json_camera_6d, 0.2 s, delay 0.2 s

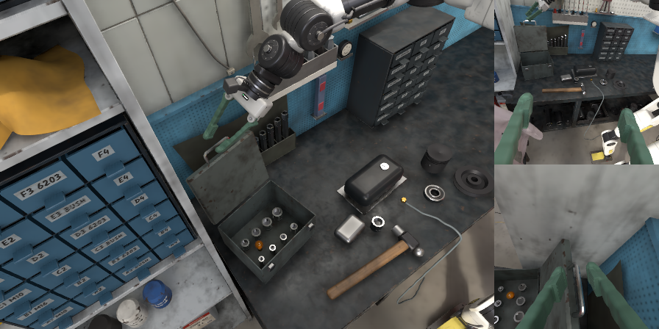R -77 -59 785, -60 68 43, -68 -71 18, 30. L 488 355 242, -19 -39 90, 96 -28 8, 124. Camera 950, -12 -59 -80
{"right": {"position": [-0.077, -0.059, 0.785], "rotation": [-0.433, 0.186, -0.882, -0.677, -0.713, 0.182], "gripper": 0.030}, "left": {"position": [0.488, 0.355, 0.242], "rotation": [-0.220, -0.879, -0.422, 0.957, -0.279, 0.083], "gripper": 0.124}}

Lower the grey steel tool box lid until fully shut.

{"right": {"position": [-0.081, -0.047, 0.817], "rotation": [-0.432, 0.184, -0.883, -0.676, -0.714, 0.182], "gripper": 0.019}, "left": {"position": [0.488, 0.355, 0.242], "rotation": [-0.220, -0.879, -0.422, 0.957, -0.279, 0.082], "gripper": 0.124}}
